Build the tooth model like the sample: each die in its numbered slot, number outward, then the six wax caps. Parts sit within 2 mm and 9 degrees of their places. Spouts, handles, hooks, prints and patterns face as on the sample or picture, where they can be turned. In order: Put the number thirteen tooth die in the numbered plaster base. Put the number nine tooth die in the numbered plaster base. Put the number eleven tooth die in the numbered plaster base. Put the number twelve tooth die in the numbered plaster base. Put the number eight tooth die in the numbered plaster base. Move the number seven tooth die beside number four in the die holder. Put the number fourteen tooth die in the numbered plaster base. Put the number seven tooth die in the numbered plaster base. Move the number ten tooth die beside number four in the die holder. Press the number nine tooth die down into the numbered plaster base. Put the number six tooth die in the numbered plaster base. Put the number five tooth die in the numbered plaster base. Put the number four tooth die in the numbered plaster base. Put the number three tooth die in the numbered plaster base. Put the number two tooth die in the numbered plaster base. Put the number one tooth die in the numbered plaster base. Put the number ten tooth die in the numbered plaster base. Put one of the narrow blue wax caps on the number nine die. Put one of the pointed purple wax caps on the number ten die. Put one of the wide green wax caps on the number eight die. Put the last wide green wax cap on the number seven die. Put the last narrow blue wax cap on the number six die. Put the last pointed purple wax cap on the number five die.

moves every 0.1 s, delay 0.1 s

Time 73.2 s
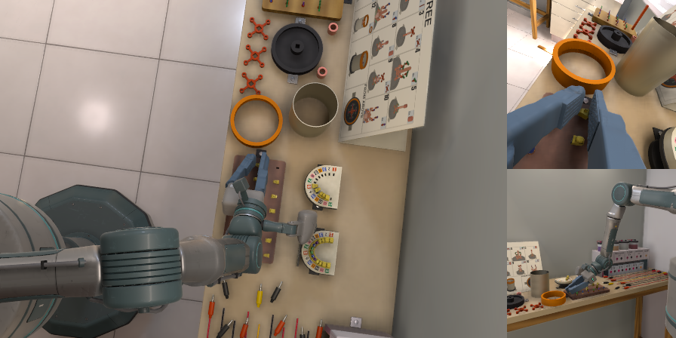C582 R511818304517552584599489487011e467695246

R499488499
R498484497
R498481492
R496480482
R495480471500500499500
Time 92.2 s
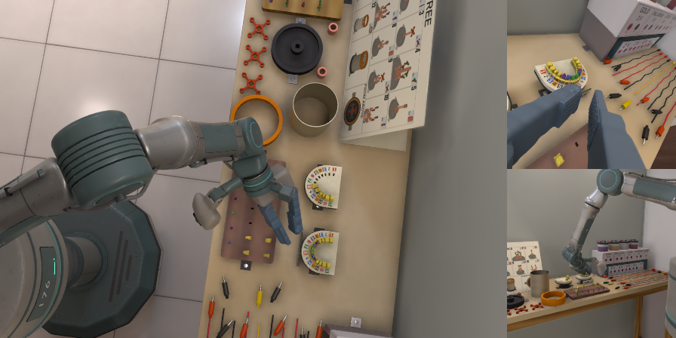C582 R523805256538555426417485446015e454687281

R469505484499519499500
R470506484499519499500
R472507486499520499500
R475508488500520499500
R479509490500520499500
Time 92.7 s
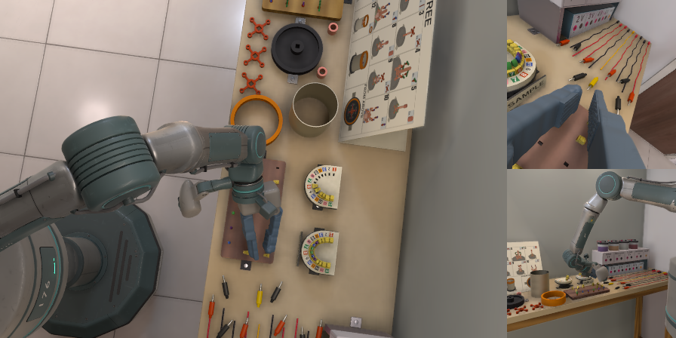C582 R508809248510554416403487480015e456692281

R482510492499519499500
R487510495499518499500
R491509497500515499500
R495505498500509500500
R497501499500503500500
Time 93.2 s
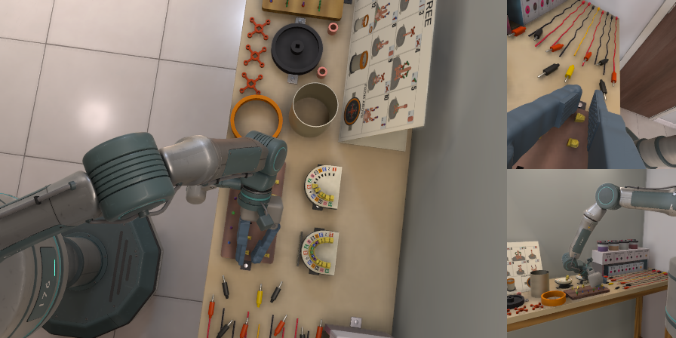C582 R501814245484553417401488512015e460701277

hold
hold
R499502499
R499506499
R499508499
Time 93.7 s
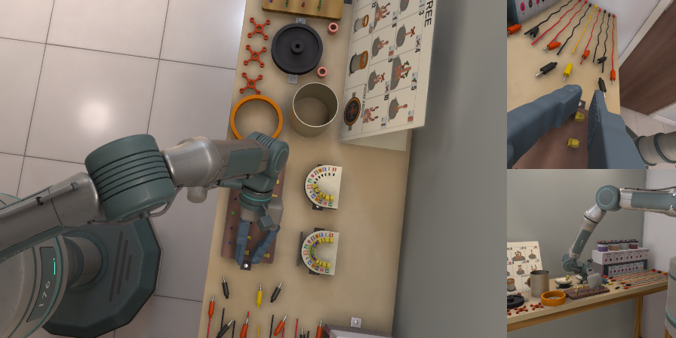C582 R501816245483553417402488513015e460703277

R500507499
R500504499
R500502499
hold
R499500499
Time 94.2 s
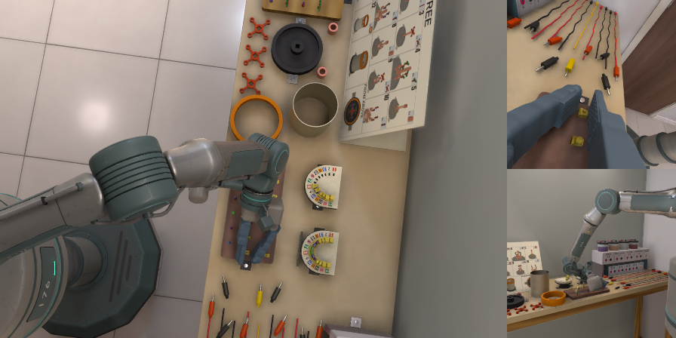C582 R501819245483553417402488513015e461707277

R499499499500500500494
hold
R499500499
hold
hold
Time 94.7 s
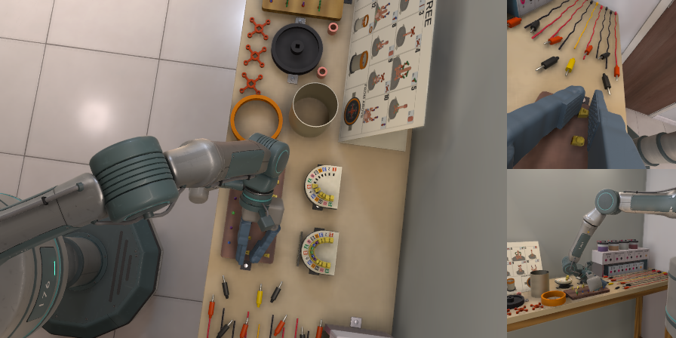C582 R501819245483553417402488513011e461707277

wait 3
R499497499
R499495499
R499491499
R499487499
R499483499502497501500
R500479499504493503500
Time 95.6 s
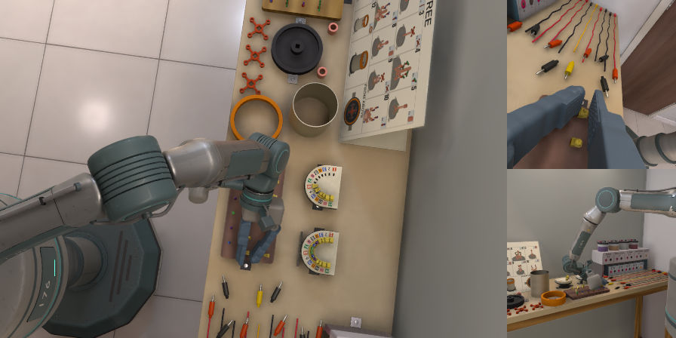C582 R501816245483553417402488513011e461704277

R502473499506489505500
R503469500508487506500
R505468501508485506500
R505469502508485505500
R506470504508485504500
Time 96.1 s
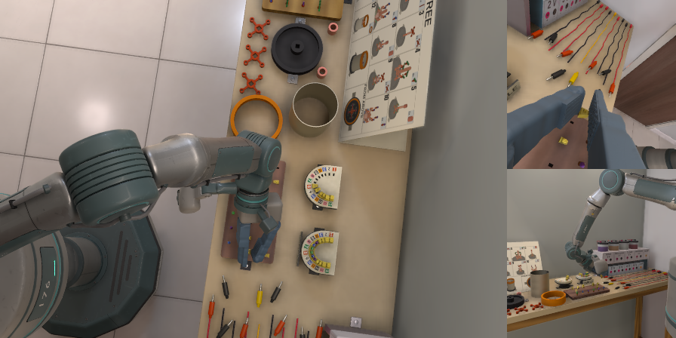C582 R503802245495561421403479490011e456684275

R507472505508485504500
R508474505508484504500
R509475506507484503500
R510476507507484502500
R510478508507484502500
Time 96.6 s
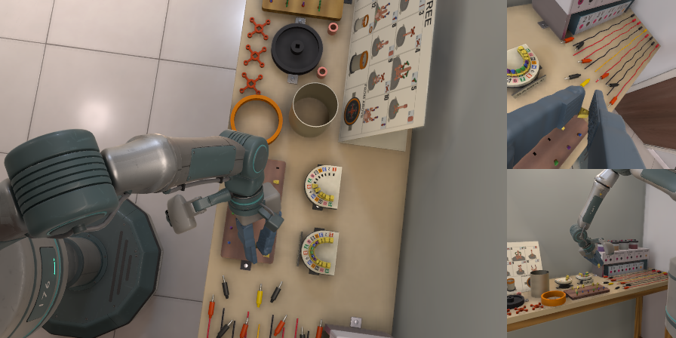C582 R508788249512572432412476458011e447664271

R511480508507483501500
R511482509507483501500
R511483510506483501500
R512484511505483500500
R512486512505483500500
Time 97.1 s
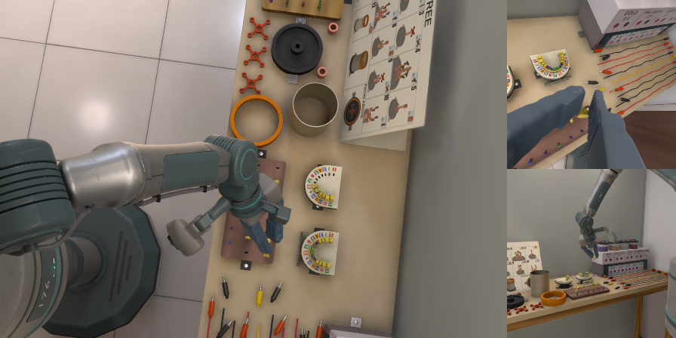C582 R514778254529581448431480430011e439651266

R512488512505483500500
R513489512505482500500
R513490513504482499500
R512491513504482499500
R512493514504482499500
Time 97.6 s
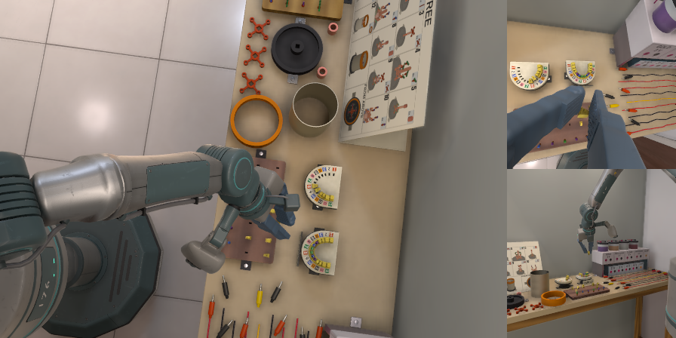C582 R522772261543584468458487410011e434645261

R513495513504482499500
R512496513503482498500
R512497514503482498500
R511499515503482498500
R512501514503482498500
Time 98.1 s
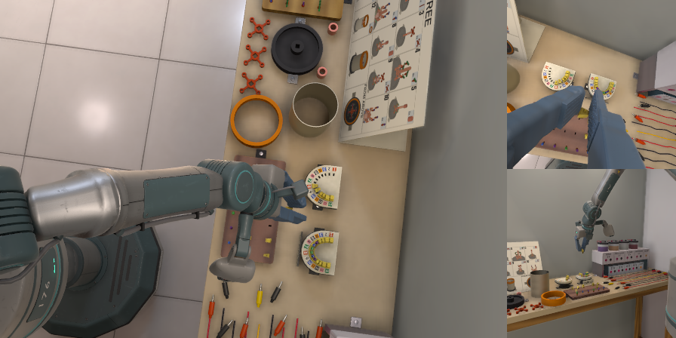C582 R528770270552585489491493401011e434644258

R511503513503482498500
R511504513503482497500
R510505513503483497500
R509506514503483497500
R509508513503482496500
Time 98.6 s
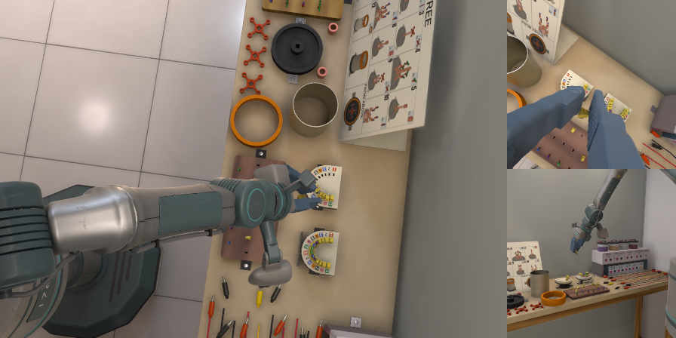C582 R535773278555583512524498403011e438647255

R508510512504482496500
R508511512504483496500
R507513511504483496500
R506514511504483495500
R505515510505483494500
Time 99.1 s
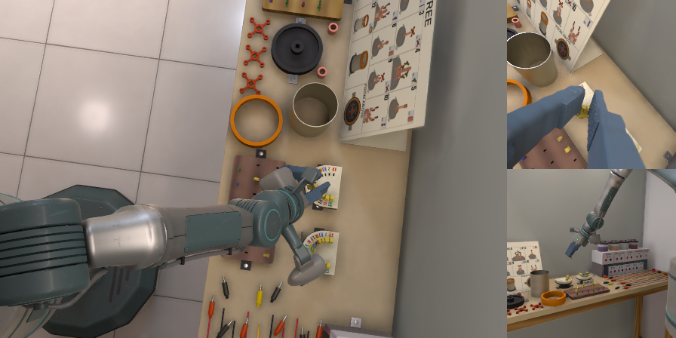C582 R540779285552578535554501416011e446655251

R505517509505483494500
R504519508505483494500
R503520507506484494500
R502521507507484493500
R501523505507484493500
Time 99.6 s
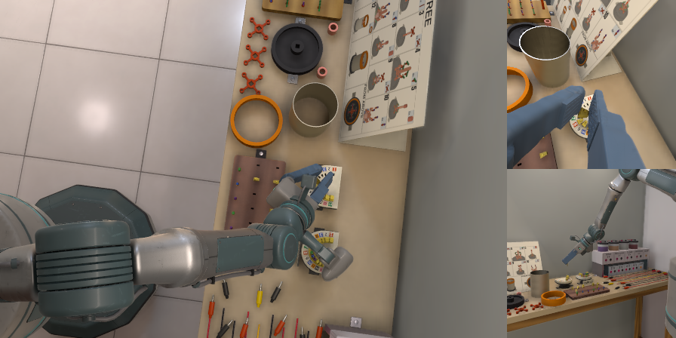C582 R543789291545568558578501438011e456669247

R500525504507485492500
R499525503507486491500
R498522502507489492500
R497517500505492494500
R497509500503496497500
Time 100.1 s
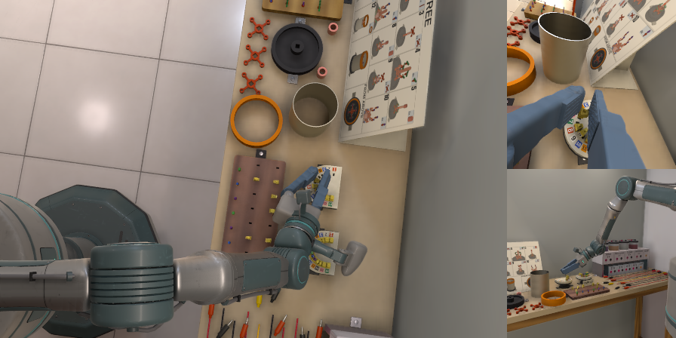C582 R544802293536555575591496460011e465690241

hold
hold
hold
hold
hold
R500499500
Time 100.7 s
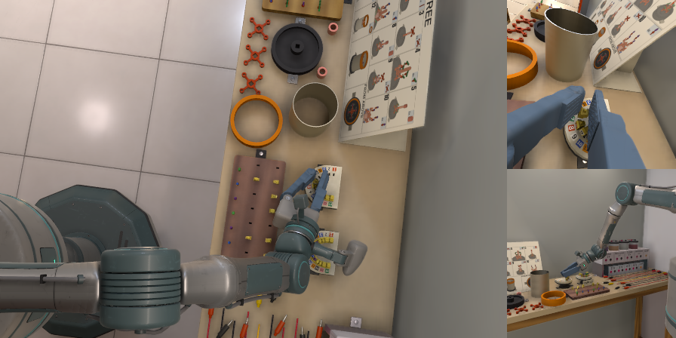C582 R543806293534551579593494464011e467694240

hold
R499499500500499500500
hold
hold
hold
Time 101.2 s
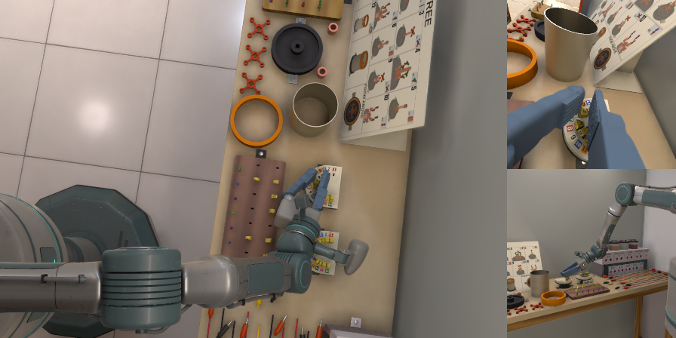C582 R544806293533551579593494465011e467695240

R499501500499503499500
R499504500498505499500
R499505500
R499503499
R499502499
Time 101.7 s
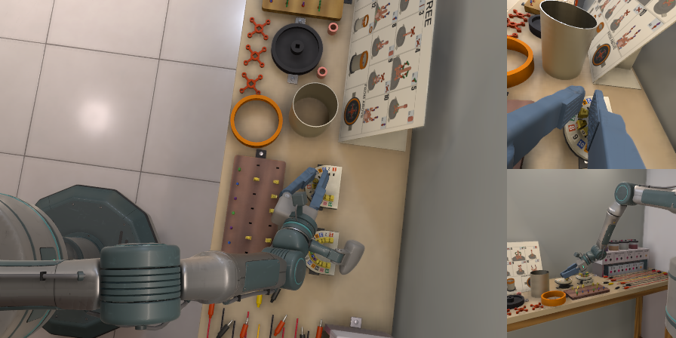C582 R544808294537552577592493461011e467694241

R499501499
R498501499
R498502499
R498503500
R499504500
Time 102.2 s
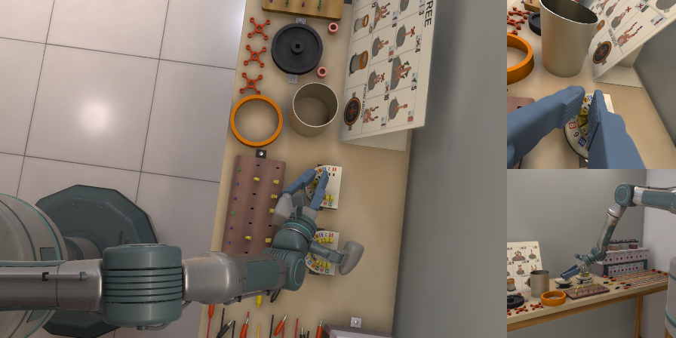C582 R544809293537552577592493461011e467696241

hold
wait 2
R499500499
R499499499500500500504
hold
hold
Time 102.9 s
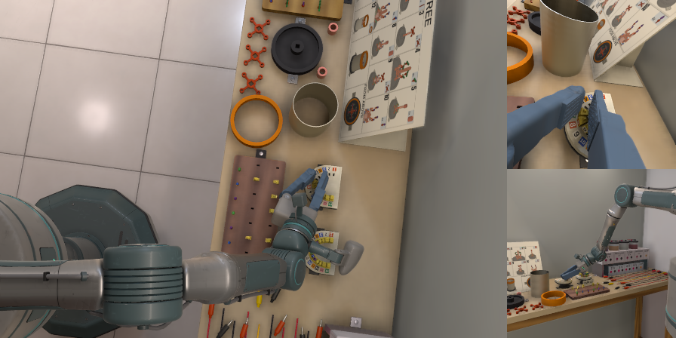C582 R544810293537552577592493461015e467697241

R499498499
R499496499
R499493499499500499500
R499489499498499499500
R500488499496498499500
R501490498494498499500
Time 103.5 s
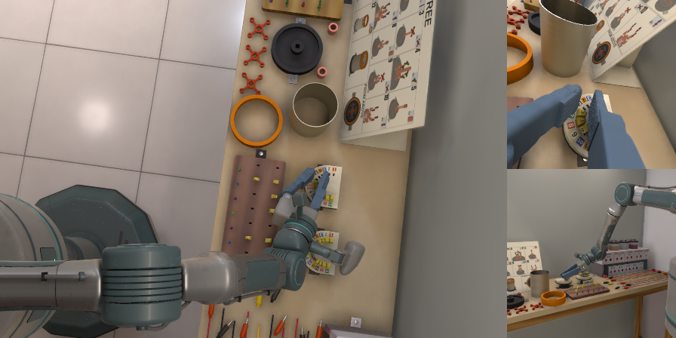C582 R544808293537553577592491461015e467694241

R504493497494497498500
R507497496494497498500
R506500496
R502501497
R498503499
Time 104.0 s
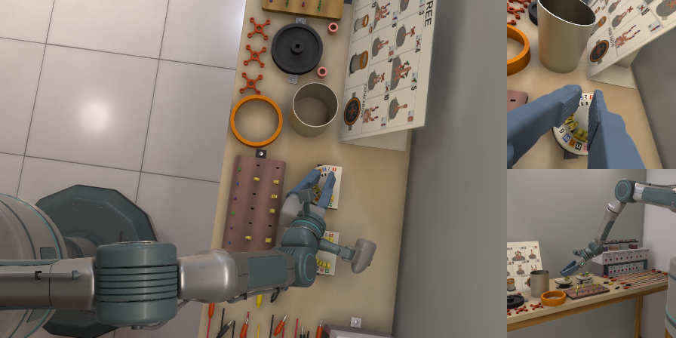C582 R547806292535559573593486467015e466692242

R497504500
R497506500
R498508500
R498509500
R498508501
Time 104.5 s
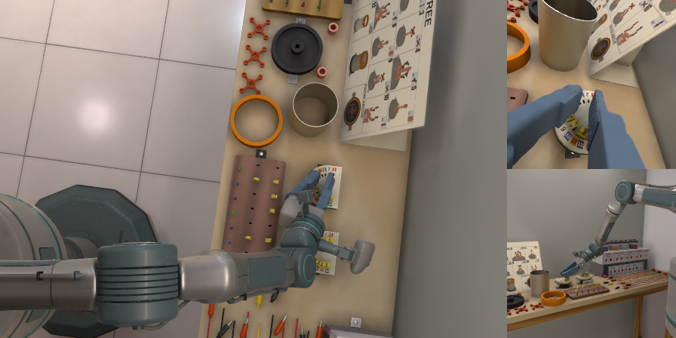C582 R547808292535559573593486467014e466693242

R497508501
hold
hold
R498504500
R499501499
R499498499
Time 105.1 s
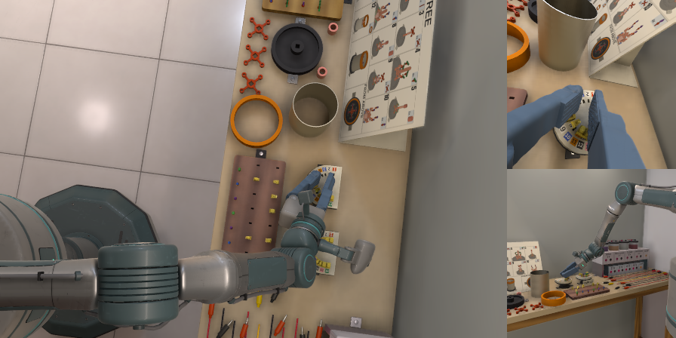C582 R547808292535558573593486466014e466694242

R498496500
R494491501498498499500
R488487501497496499500
R477490502497495499500
R468496504497494499500
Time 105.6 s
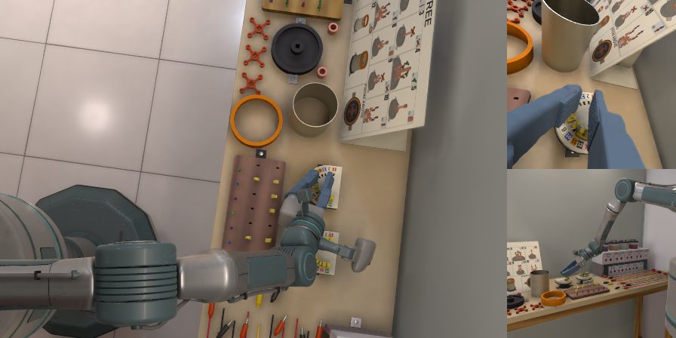C582 R545805292533560572594485469015e465690242

R461503505497493499500
R459509506496493499500
R464514505497494500500
R472518504497494500500
R482518502498495500500
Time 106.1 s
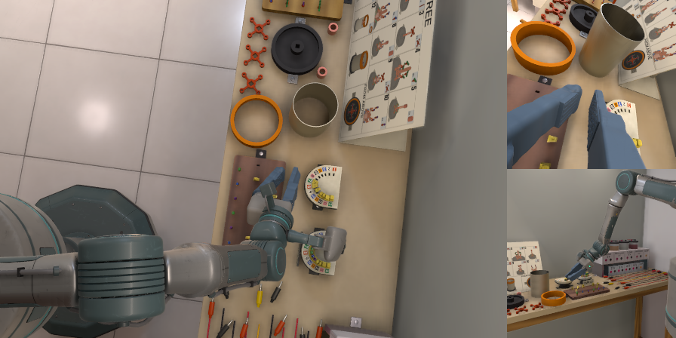C582 R526808294527564572596481481015e463683244

R490514501498497500500
R496507499499498500500
hold
hold
hold
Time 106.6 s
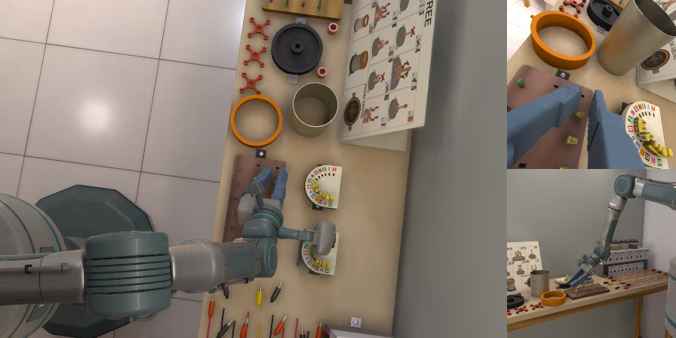C582 R521815295523566571597480487015e464686245

R499503500
R499507500
R499508499
R499505499
R498504499
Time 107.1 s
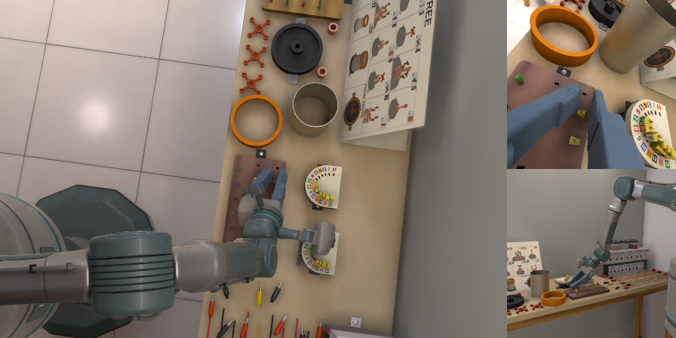C582 R521818295523566571597481487015e465689245

R498503500
hold
hold
R498499499500500499494
hold
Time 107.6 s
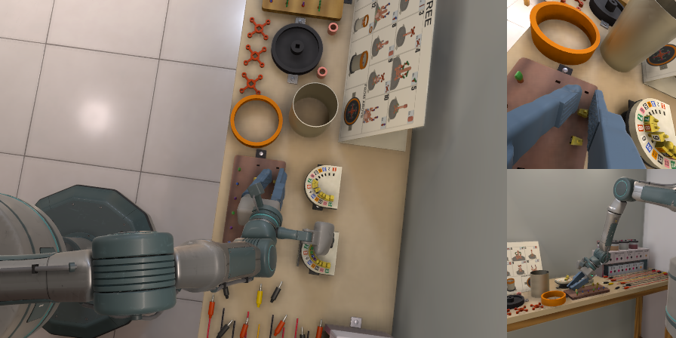C582 R521819295523566571597481487015e465690245

hold
R499500500
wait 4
R499497500
R499495499
R499491499
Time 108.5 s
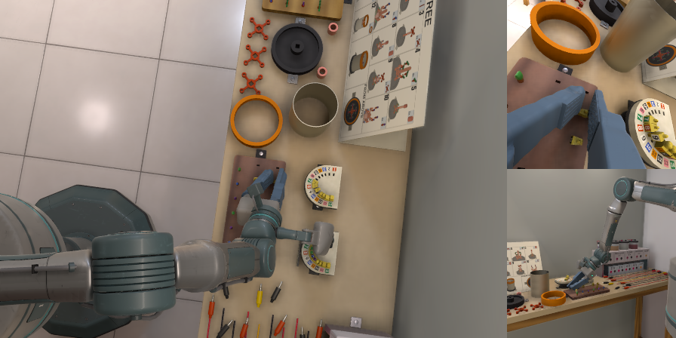C582 R521819295523566571597480487011e465690245

R499488499500501501500
R500488499498505504500
R501490499496510506500
R502490499496513507500
R503490498496515508500
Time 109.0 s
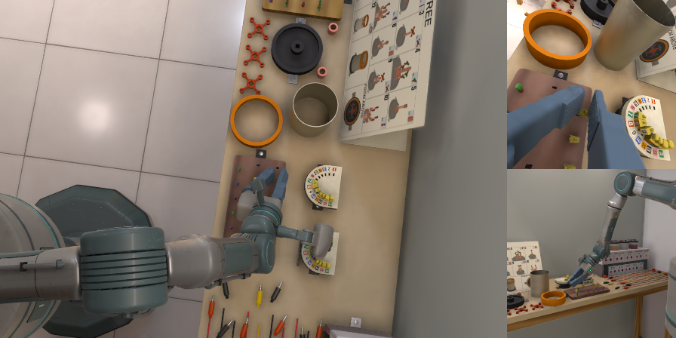C582 R522814294526570566596485478011e463684246

R504490497495516508500
R505490496495516507500
R505491496495516506500
R506492495495516506500
R507492496495516505500
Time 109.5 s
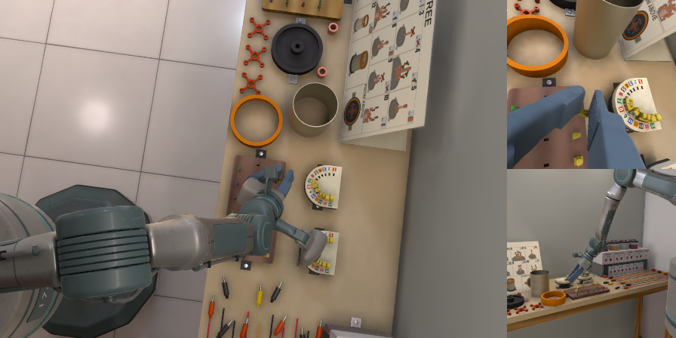C582 R525810293534579551587495451011e459675252

R507492495495517504500
R507492495495517504500
R507493494495517503500
R507494494495518502500
R507494494496518501500
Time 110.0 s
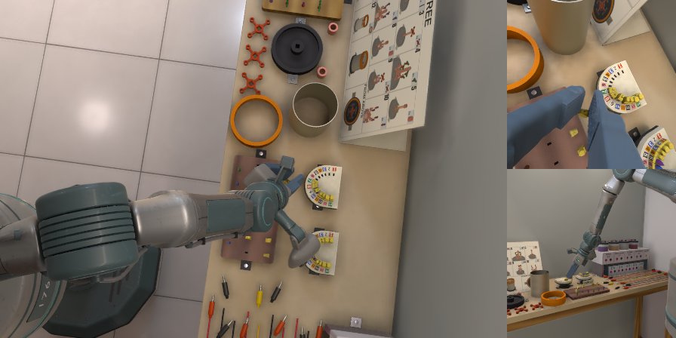C582 R529807291540586533570495428011e455670258

R507494493496517501500
R507495493496517501500
R507496493496518500500
R507496494496518499500
R506496493496517499500
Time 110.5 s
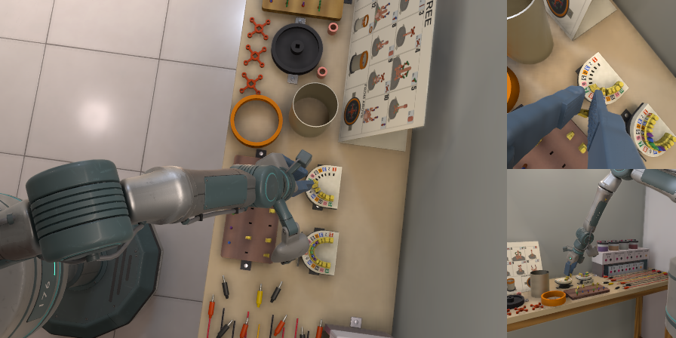C582 R535804287546588510539490409011e453669264

R506497493496517498500
R506497493496518498500
R506497494496518497500
R506498494496517497500
R506498493496517497500
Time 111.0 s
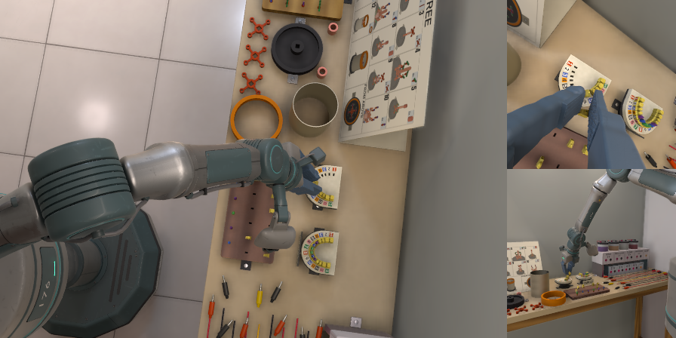C582 R539803284549586488507482402011e452672270

R505498494497517496500
R504499494497517495500
R504499494496517495500
R503500495496517495500
R503500495496517494500
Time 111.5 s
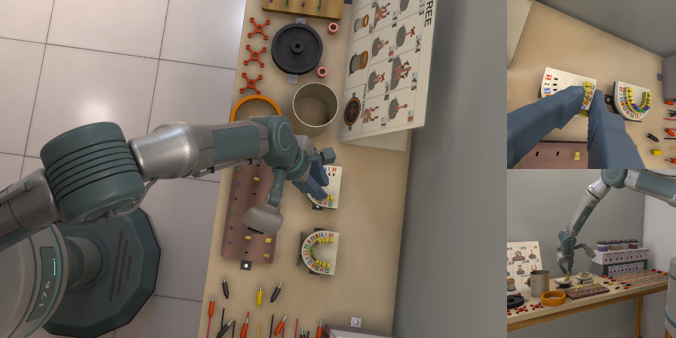C582 R543804282547581466474476406011e453679276

R502500495496516494500
R502501496496516493500
R501502496496516493500
R499502496496516493500
R499502497497516492500
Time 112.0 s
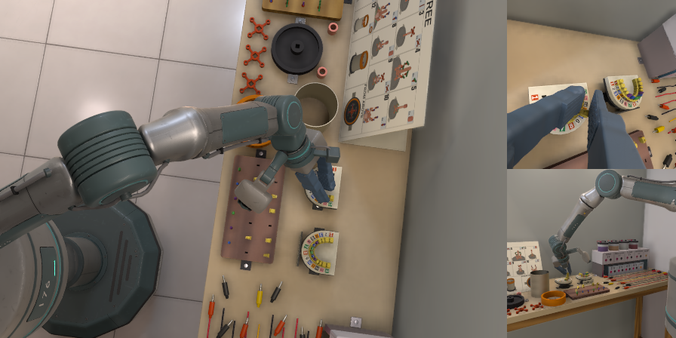C582 R545805280543573446444475421011e455690282

R498503497497515492500
R498503498497512493500
R498503499498507496500
hold
hold
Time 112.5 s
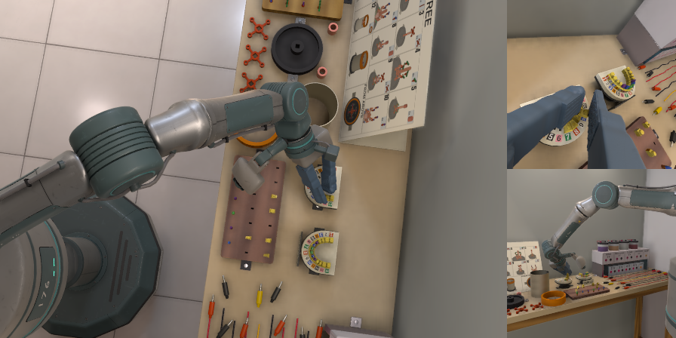C582 R544806279538565434426479437011e456702286

hold
R499506499500499498500
R499509499500499496500
R499511499
R499511499
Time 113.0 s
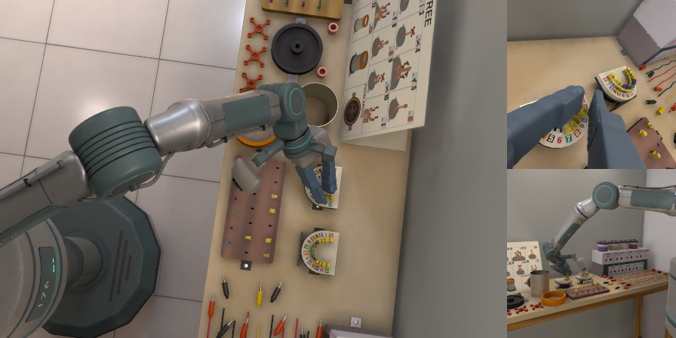C582 R544807279540564434425482436012e456702286

R499509499
R498509500
R498510500
R498510500
R498511500
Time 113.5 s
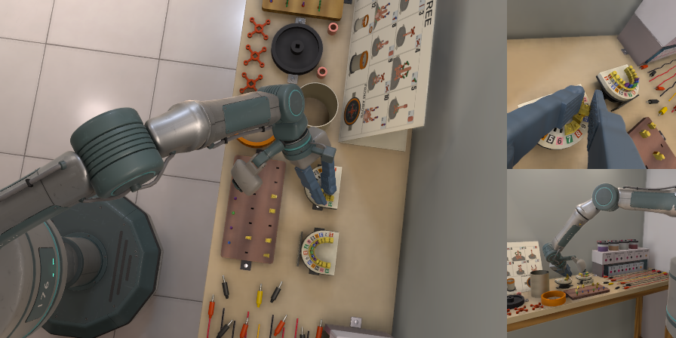C582 R544808279540564434425482436012e456704287

R498511501
R498508501
hold
hold
hold
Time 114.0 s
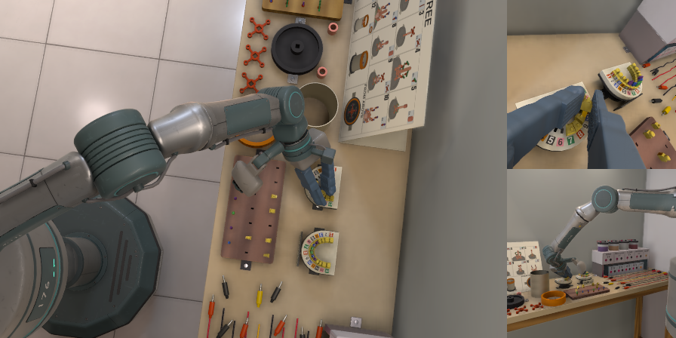C582 R544811278540564434425482436012e456706287

R498501500
R499500499500499500504
hold
R498499499
R498498498
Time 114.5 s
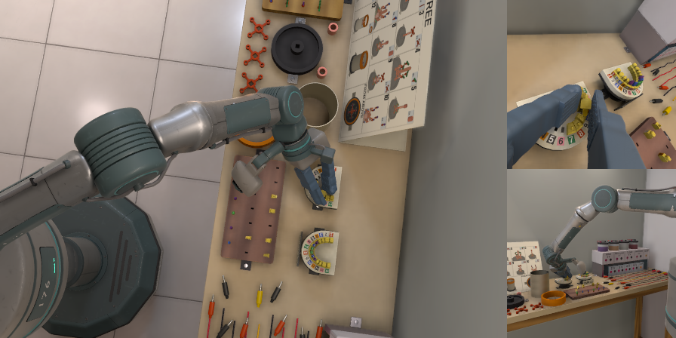C582 R544811279541563434425482436016e456705287

R498495498
R498493498
R498490499500500499500
R497489499499500498500
R496489499499499497500
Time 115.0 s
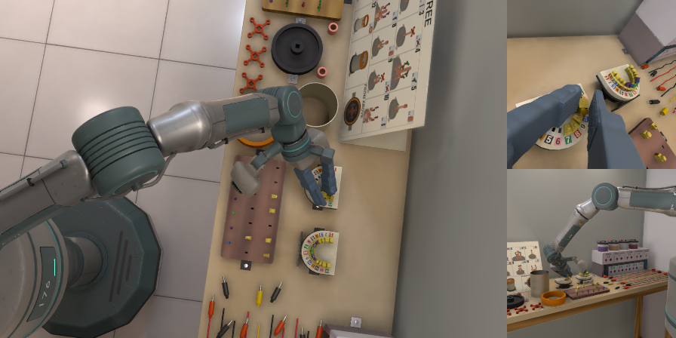C582 R544809278541563434425482436016e456703286

R492492497499499496500
R489496495499499496500
R491499496
R495501497
R499503498
